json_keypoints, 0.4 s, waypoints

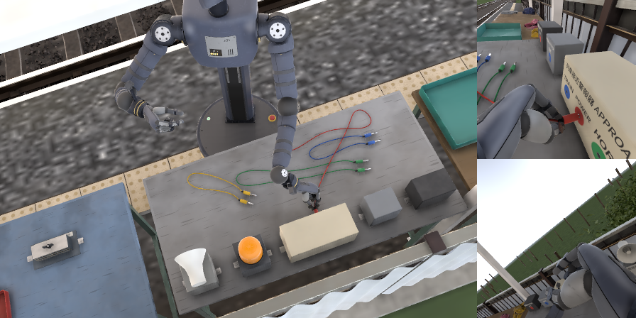R 495 -107 484, -10 99 -12, 97 13 20, 13, tips 15 27 125, 15 66 125, 6 44 74, -10 40 66, -22 39 60. L 686 388 49, 58 22 -78, 36 -93 0, 0, tips 14 -38 124, 16 -54 126, 6 -43 69, -10 -40 61, -21 -40 55. Base. Camera 1296 254 1930, -40 -9 -91, -3 100 -9
{"right": {"points": [507.8, -225.9, 498.3, 479.3, -109.6, 480.4, 511.2, -105.4, 486.9], "thumb": [14.7, 27.1, 124.6], "index": [15.3, 66.2, 125.3], "middle": [6.4, 43.9, 74.1], "ring": [-9.9, 40.1, 66.0], "little": [-21.5, 38.8, 59.8]}, "left": {"points": [615.8, 361.4, 143.0, 689.4, 379.1, 49.4, 682.1, 397.7, 49.3], "thumb": [14.0, -38.5, 124.1], "index": [16.2, -54.0, 125.9], "middle": [6.2, -43.3, 68.6], "ring": [-9.6, -40.1, 60.5], "little": [-21.2, -39.7, 55.2]}, "base": [0.0, 0.0, 0.000]}

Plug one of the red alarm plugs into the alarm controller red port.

{"right": {"points": [510.3, -225.2, 497.2, 481.8, -108.8, 479.5, 513.5, -104.7, 485.9], "thumb": [14.7, 27.3, 124.6], "index": [15.0, 66.5, 125.3], "middle": [6.3, 43.9, 74.0], "ring": [-10.0, 40.3, 66.8], "little": [-21.3, 38.8, 60.3]}, "left": {"points": [625.1, 363.0, 141.7, 699.4, 380.3, 48.5, 692.2, 398.9, 48.4], "thumb": [17.1, -58.1, 116.2], "index": [20.1, -32.1, 116.0], "middle": [6.2, -43.3, 64.2], "ring": [-9.6, -41.1, 57.3], "little": [-21.2, -40.8, 52.9]}, "base": [0.1, 0.0, 0.000]}
